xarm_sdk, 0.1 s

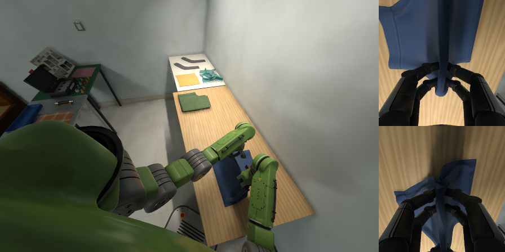R 412 -153 928, 0 0 -100, -63 77 0, 3, tips 19 -10 145, 18 9 145, -18 9 145, -18 -9 145. L 552 -41 928, 0 1 -100, -63 78 1, 4, tips 18 11 145, 18 -9 144, -18 -11 144, -18 11 144. Base. Camera 101 33 1681, 56 28 -78, 45 -89 0
right.set_servo_cartesian([412.5, -153.4, 928.4, -180.0, -0.2, -140.8])
right.set_gripper_position(22)
right.move_thumb(18.6, -10.2, 145.3)
right.move_index(18.4, 9.0, 144.7)
right.move_middle(-18.4, 9.5, 144.8)
right.move_ring(-18.4, -9.3, 145.0)
left.set_servo_cartesian([552.0, -41.2, 928.1, 179.6, 0.3, -141.0])
left.set_gripper_position(24)
left.move_thumb(18.3, 10.8, 144.7)
left.move_index(18.4, -8.8, 143.8)
left.move_middle(-18.4, -10.5, 144.3)
left.move_ring(-18.4, 10.9, 144.4)
base.move(0.0, 0.0, 0.0)

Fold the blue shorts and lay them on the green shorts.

right.set_servo_cartesian([413.1, -153.2, 949.7, -180.0, -0.4, -140.8])
right.set_gripper_position(0)
right.move_thumb(18.7, 12.4, 132.6)
right.move_index(18.4, -22.5, 125.7)
right.move_middle(-18.4, -22.4, 125.8)
right.move_ring(-18.4, 22.5, 125.1)
left.set_servo_cartesian([552.3, -40.2, 949.3, 179.9, 0.1, -141.1])
left.set_gripper_position(0)
left.move_thumb(18.3, -10.0, 133.7)
left.move_index(18.4, 20.2, 126.8)
left.move_middle(-18.4, 20.3, 126.3)
left.move_ring(-18.4, -19.9, 126.4)
base.move(-0.1, -0.1, 0.0)
